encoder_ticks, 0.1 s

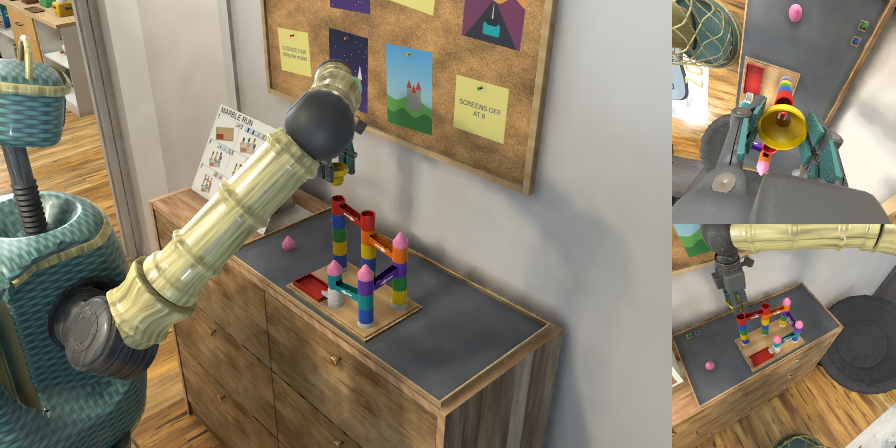R joints 138 22 53 90 -46 -78 -39, 766 -47 310, 0 0 -100, 100 -2 0, 55. Torso joints 669. Base. Camera -244 -1204 1026, 57 66 -49, 74 -67 -3
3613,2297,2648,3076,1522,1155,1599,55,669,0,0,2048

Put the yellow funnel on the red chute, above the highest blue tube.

3611,2297,2646,3078,1520,1159,1599,46,669,0,0,2048
